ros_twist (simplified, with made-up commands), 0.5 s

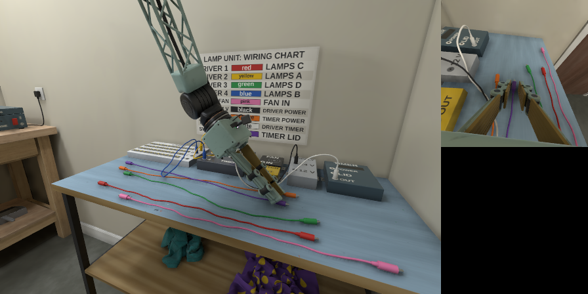R 704 -594 876, -8 -71 -70, -99 10 1, 23. Camera 185 -648 1155, 89 36 -29, 38 -92 0

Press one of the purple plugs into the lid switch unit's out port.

twist: {linear: {x: -0.001, y: -0.008, z: -0.010}, angular: {x: -0.01, y: -0.01, z: 0.00}}
gripper: {position: 0.000}
